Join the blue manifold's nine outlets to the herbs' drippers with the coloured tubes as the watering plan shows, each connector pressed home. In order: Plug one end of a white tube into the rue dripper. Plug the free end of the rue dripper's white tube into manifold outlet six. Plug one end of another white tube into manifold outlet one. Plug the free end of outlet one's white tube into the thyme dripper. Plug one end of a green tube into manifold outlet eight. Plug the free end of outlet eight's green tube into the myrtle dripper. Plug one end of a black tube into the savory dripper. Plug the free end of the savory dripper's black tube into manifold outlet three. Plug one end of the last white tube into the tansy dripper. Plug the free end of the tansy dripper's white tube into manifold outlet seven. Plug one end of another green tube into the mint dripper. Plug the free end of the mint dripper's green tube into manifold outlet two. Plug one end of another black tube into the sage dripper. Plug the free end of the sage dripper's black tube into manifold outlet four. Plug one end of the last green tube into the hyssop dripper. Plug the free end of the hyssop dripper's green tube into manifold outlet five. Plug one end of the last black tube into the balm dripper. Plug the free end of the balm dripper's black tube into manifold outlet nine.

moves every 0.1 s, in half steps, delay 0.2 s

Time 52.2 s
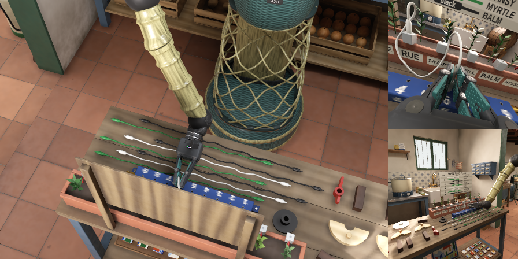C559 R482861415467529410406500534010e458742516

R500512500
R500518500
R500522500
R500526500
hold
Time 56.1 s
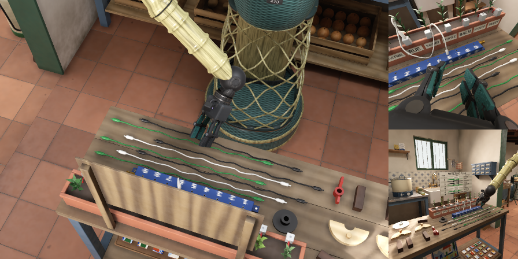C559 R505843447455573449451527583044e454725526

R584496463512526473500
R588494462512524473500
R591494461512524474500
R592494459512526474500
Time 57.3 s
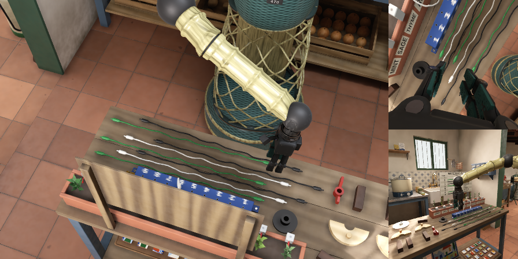C559 R567841421490599493520509598044e488747500

R511572493504514484500e491560490
R498554499501508492500e487546495
R498534499e494524498
R502520501501500498500
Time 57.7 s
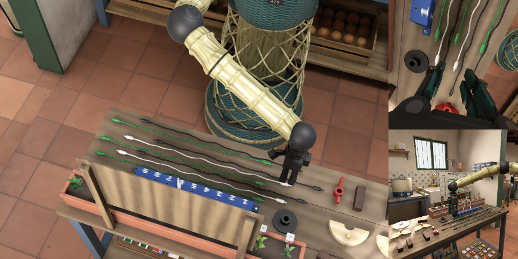C559 R574855417502600499534500594044e489760497

R501510503
hold
hold
R500500500
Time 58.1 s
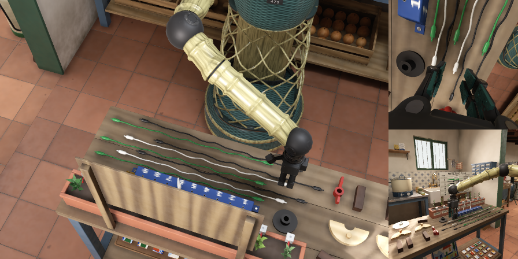C559 R574859417504600499534500594044e489762496

hold
hold
R494518504500500500476
R488538509
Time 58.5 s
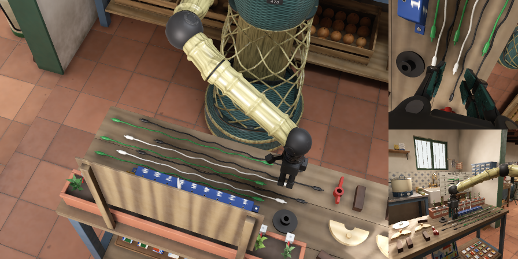C559 R574859417504600499534500594044e489762496

R485550512
R485548512
R490540509
R497528503
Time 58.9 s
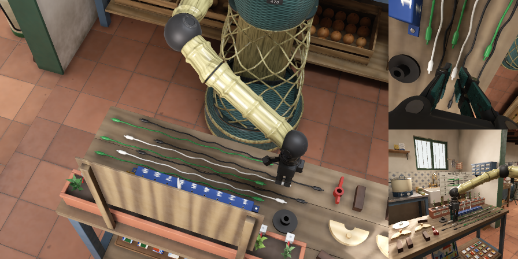C559 R572866419504600499534500594020e487765496

R499518502
R498508499
R498502495
R499500491
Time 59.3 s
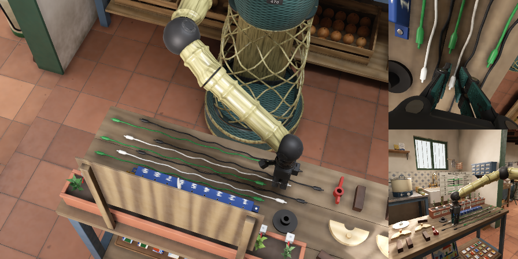C559 R570873420504600499534500594020e487768496

R498500489
R496500488
R499500496
R503502503
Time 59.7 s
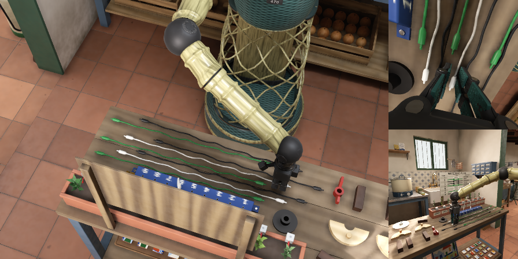C559 R570873418504600499534500594020e487769496

R503508503
R499512502
R500510500500498500500
R500504500
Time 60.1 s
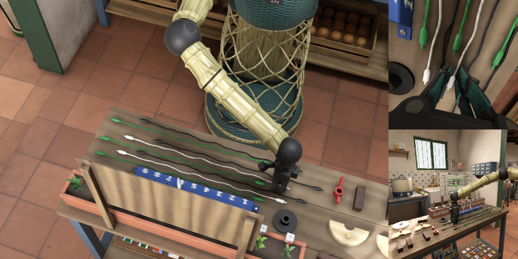C559 R570874418504600499534500594020e488770496

hold
hold
hold
R500504500498500499490
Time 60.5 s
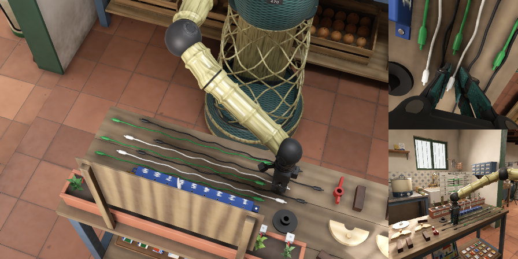C559 R570874418504600499533500594020e488770496

R500504500498500499490
R498504499500500500480
hold
hold
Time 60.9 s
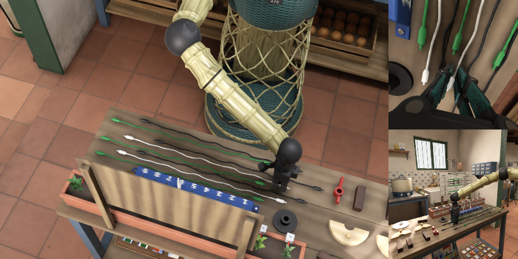C559 R570874418504600499533500594011e488770496

hold
R500490500
R500466500
R497442501497494503500
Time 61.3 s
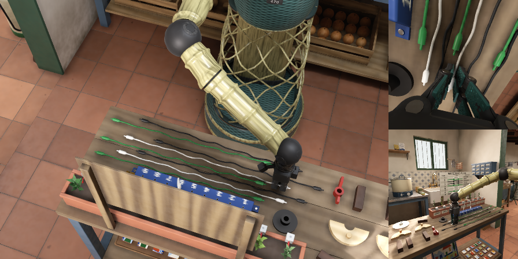C559 R570874418504600499533500594011e488770496

R494432504493482506500
R490440505492472510500
R485456505491468512500
R483468506489468513500
